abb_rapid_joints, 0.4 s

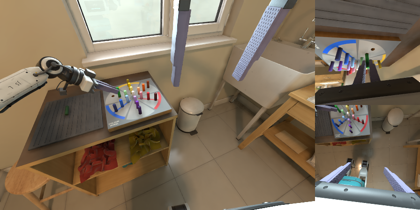R joints 148 35 -109 102 -41 98 -117, 342 -147 324, 0 0 -100, 0 -100 0, 128. L joints 77 39 -76 69 -74 55 -41, 658 137 76, 34 -62 -71, 87 49 0, 13. Torso joints 260. Base. Camera 150 -12 451, 70 -10 -71, -15 -99 0
T_ROB_R: MoveAbsJ [148.1,34.9,-108.6,102.1,-41.4,98.1,-117.3], vmax, fine, tool0;
T_ROB_R: g_MoveTo 128.0;
T_ROB_L: MoveAbsJ [77.1,39.3,-75.7,69.3,-73.9,55.2,-40.6], vmax, fine, tool0;
T_ROB_L: g_MoveTo 13.4;
Set_torso [259.5];
Set_base [0.0,0.0,0.0];

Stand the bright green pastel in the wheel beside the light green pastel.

T_ROB_L: MoveAbsJ [75.3,39.0,-75.7,68.5,-73.9,53.9,-42.1], vmax, fine, tool0;
T_ROB_L: g_MoveTo 24.4;
Set_base [0.1,0.0,0.0];
